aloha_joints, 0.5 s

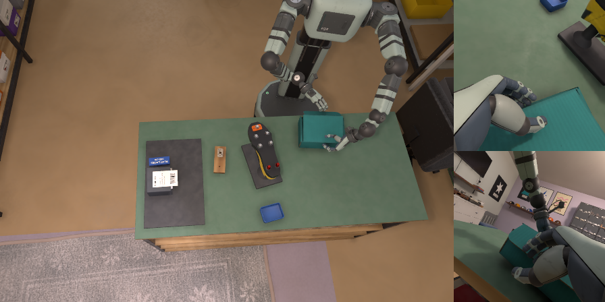R joints 72 15 27 108 -80 34 -103, 409 49 70, 34 69 -65, 71 27 65, 29, tips 12 18 104, 18 60 106, 3 60 105, -10 54 100. L joints 96 11 25 50 -15 -42 35, 622 56 99, -40 -76 -52, -77 -4 63, 30, tips 12 -18 104, 18 -60 106, 3 -62 106, -10 -66 103. Torso joints 814. Base. Camera 1338 -398 1492, -39 -1 -92, -14 99 5
[1.679, 0.185, 0.428, 0.872, -0.264, -0.725, 0.607, 0.37, 0.012, -0.018, 0.104, 0.018, -0.060, 0.106, 0.003, -0.062, 0.106, -0.010, -0.066, 0.103, 1.262, 0.270, 0.464, 1.882, -1.404, 0.588, -1.789, 0.36, 0.012, 0.018, 0.104, 0.018, 0.060, 0.106, 0.003, 0.060, 0.105, -0.010, 0.054, 0.100, 0.814, 0.000, 0.000, 0.000]

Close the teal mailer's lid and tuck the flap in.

[1.673, 0.185, 0.435, 0.870, -0.262, -0.737, 0.617, 0.35, 0.013, -0.018, 0.105, 0.018, -0.060, 0.106, 0.003, -0.061, 0.105, -0.010, -0.054, 0.101, 1.345, 0.323, 0.561, 1.830, -1.182, 0.580, -1.606, 0.36, 0.012, 0.018, 0.105, 0.017, 0.061, 0.105, 0.003, 0.060, 0.105, -0.011, 0.068, 0.104, 0.814, 0.000, 0.000, 0.000]
